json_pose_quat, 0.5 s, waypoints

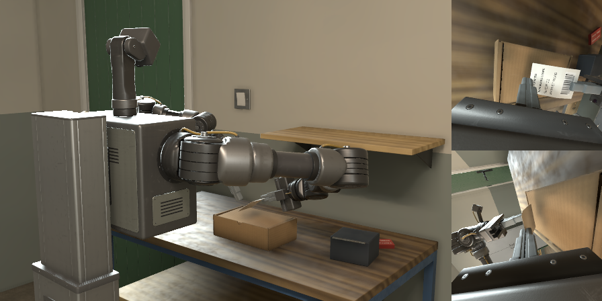R 588 -33 148, -1 94 -34, 0 -34 -94, 0. L 589 89 130, 16 -43 -89, -7 -91 42, 0. Base. Camera -759 -1103 598, 72 67 -17, 68 -73 -1
{"right": {"position": [0.588, -0.033, 0.148], "rotation": [0.575, -0.818, -0.002, 0.002], "gripper": 0.000}, "left": {"position": [0.589, 0.089, 0.130], "rotation": [0.217, 0.972, -0.017, 0.087], "gripper": 0.000}, "base": [0.000, 0.000, 0.000]}

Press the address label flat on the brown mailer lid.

{"right": {"position": [0.588, -0.033, 0.123]}, "left": {"position": [0.591, 0.064, 0.120], "rotation": [0.219, 0.972, -0.018, 0.088]}}
